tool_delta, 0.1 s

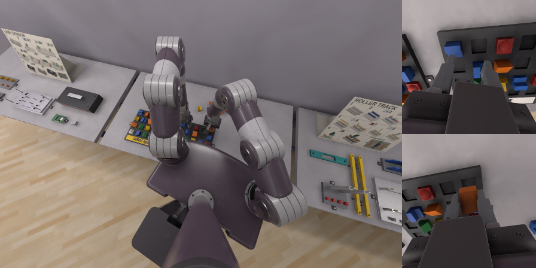R 68 805 351, 0 100 1, 96 0 -27, 29. L -100 814 387, 0 100 0, 85 0 -52, 48. Base. Camera 886, 0 93 36, 100 0 0

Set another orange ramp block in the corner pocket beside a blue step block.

R498501519500500500488 L500500500 B500500500
